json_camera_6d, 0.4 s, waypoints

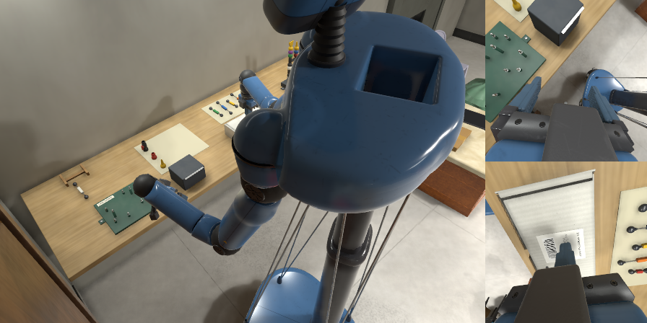R 31 -224 1768, 4 70 71, -65 -52 55, 0. L -267 134 1346, 20 25 95, 95 19 -26, 94. Base. Camera 2049, -4 -71 -70
{"right": {"position": [0.031, -0.224, 1.768], "rotation": [-0.760, 0.479, -0.438, -0.649, -0.524, 0.552], "gripper": 0.000}, "left": {"position": [-0.267, 0.134, 1.346], "rotation": [0.244, -0.949, 0.199, 0.948, 0.190, -0.255], "gripper": 0.094}, "base": [0.000, 0.000, 0.000]}

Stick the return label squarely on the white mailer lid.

{"right": {"position": [0.020, -0.226, 1.784], "rotation": [-0.760, 0.480, -0.438, -0.648, -0.524, 0.552], "gripper": 0.000}, "left": {"position": [-0.268, 0.134, 1.346], "rotation": [0.244, -0.949, 0.198, 0.948, 0.190, -0.255], "gripper": 0.094}, "base": [0.000, 0.000, 0.000]}
